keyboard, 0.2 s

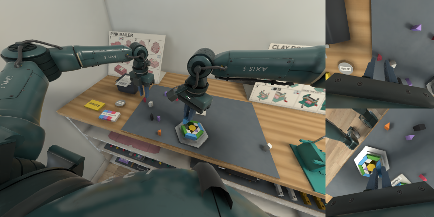R 101 324 282, 0 100 0, -63 0 77, 11. L -98 354 464, 0 100 0, 87 0 -50, 25. Base. Camera 418, 0 70 71, 100 0 0

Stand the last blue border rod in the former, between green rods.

R> a4 f2 w3 q2 x2
